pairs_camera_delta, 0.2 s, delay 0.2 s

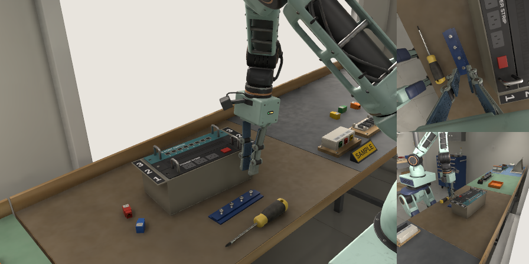R 129 81 1040, -6 93 36, -57 -33 75, 19. Base. Camera 639, -6 -90 -44

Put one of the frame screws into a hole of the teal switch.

position x=+5 y=+40 z=+20 rotation rx=+4.3 ry=+2.8 rz=-6.7 | base forward=+0 left=+0 turn_left=+0.0
